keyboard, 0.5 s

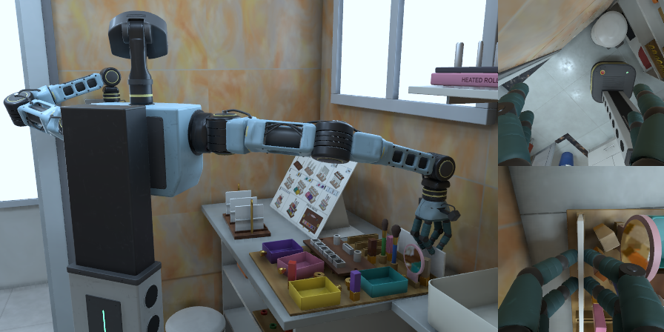R 483 468 1103, 1 100 0, -96 1 -27, 2, tips 19 -9 131, 19 9 132, -19 9 131, -19 -9 131. L -495 239 1588, 0 100 0, 93 0 -36, 112, tips 19 66 131, 19 -66 131, -19 -66 131, -19 66 131. Base. Camera 568, 0 21 98, 100 1 0

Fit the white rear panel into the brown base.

R> r14 x2 thumb 0 7 -4 index 0 -10 -7 middle 0 -9 -7 ring 0 10 -6
